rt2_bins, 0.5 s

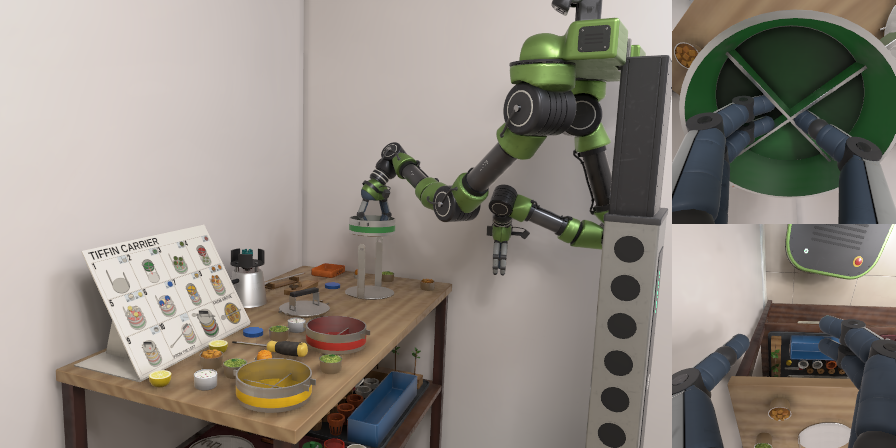R 281 -222 924, 0 0 -100, -26 97 0, 65, tips 0 -42 145, 12 40 146, -12 40 146. L 645 -39 1044, 0 1 -100, 60 80 0, 16, tips 0 17 145, 12 -16 146, -12 -16 146. Base. Camera -259 1615 1342, 53 -83 -15, -84 -54 2

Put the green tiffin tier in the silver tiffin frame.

0 128 128 128 128 128 128 122 128 128 128 128 128 128 128 128 128 129 129 120 127 128 128 252 128 128 128 128 128 128 128 128 128 128 128 128
